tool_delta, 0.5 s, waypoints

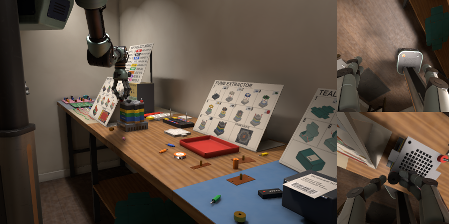R -259 171 1428, 0 100 0, 86 0 -51, 27, tips 0 -22 145, 12 21 146, -12 21 146. L -759 129 1278, 0 100 0, 99 0 -14, 126, tips 0 75 145, 12 -74 147, -12 -74 147. Base. Camera 350, 0 18 98, 100 0 0

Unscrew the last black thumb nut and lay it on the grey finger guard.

R501502500500500571488t500507500i500494500m500492500 L500500500 B500500500
